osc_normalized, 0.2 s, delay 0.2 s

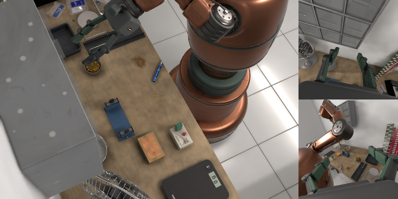R 426 -72 482, 3 97 -23, 100 -3 3, 138. L 426 548 520, 58 58 -57, 71 -70 1, 72. Camera 96 1083 1514, 9 -41 -91, -95 -32 5

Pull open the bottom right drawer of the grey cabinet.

[0.000, 0.000, 0.000, 0.000, 0.000, 0.000, -1.00, 0.042, 0.048, -0.026, 0.000, 0.000, 0.000, -0.04]
